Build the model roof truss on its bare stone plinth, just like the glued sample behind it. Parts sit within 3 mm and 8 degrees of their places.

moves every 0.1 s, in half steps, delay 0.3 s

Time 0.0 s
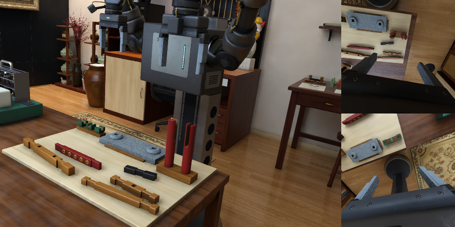C517 R447531539500600500424500565110e430439602 L509528436500600500576500435110e560459472

hold
B500500494
B500500479
R498500502 L498500502 B500500460
L493498503 B500500448
B500500444
B500500451
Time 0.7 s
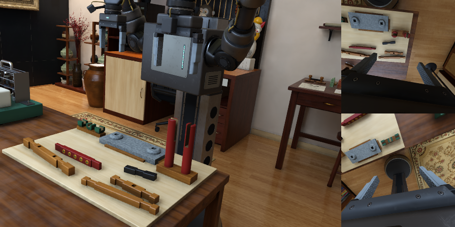C517 R445531542500600500427500568110e430439604 L503528436500600500573500432110e557459471

B500500465
B500500484
R505498497 L507502497
hold
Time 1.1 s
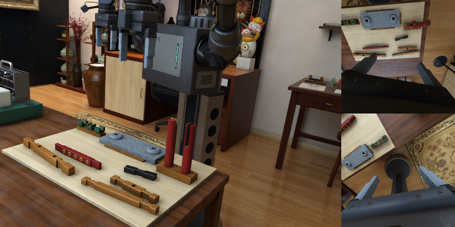C517 R436531555500600500438500578110e432439618 L477528442500600500562500422110e537459468

hold
hold
hold
R488500522e476508520 L513494504500514500460e515490507
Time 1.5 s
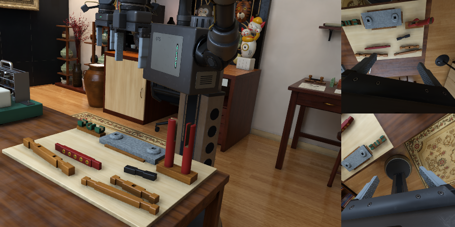C517 R437531556500600500439500579110e433439621 L476528442500600500561500421110e534459467

R474500546e450518544 L529492507500526500460e531484509
R459500574e429528569 L539500511500534500460
R449500595e422538586 L542514515500538500460
R444500598e437536593 L544524514500538500471
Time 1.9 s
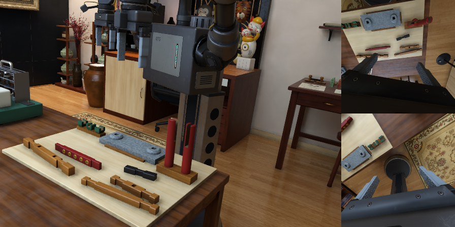C517 R435531559500600500439500579110e431439622 L478528442500600500556500417099e535458468

R448500586e475520587 L541528509500536500500
R465500561e509500565 L537526507500532500500
R484502536e551472533 L532522506500526500500
R492502523e608438509 L526520504500524500500
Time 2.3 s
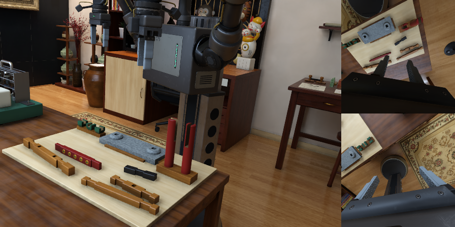C517 R424531577501600499439501579110e417446639 L486531445500600500533500405048e545457467

R493498515500502502500e610442499 L528526505500528500500
R497494508e561472500 L535532508502532500500
L537536510500536500500
L533538510500538498500e534528480
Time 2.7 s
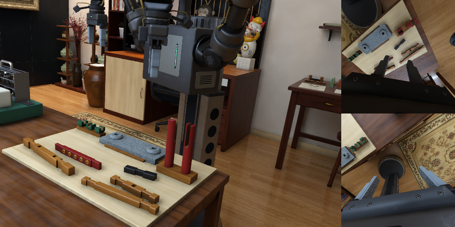C517 R420531585500600500439500579110e432438648 L493537447500600500510500401048e554460464

L531538509500538498500e533536475
R500500500 L533540508500538500500e531542471
L531542507500538500500e531540475
L529544507500538500500e525534482
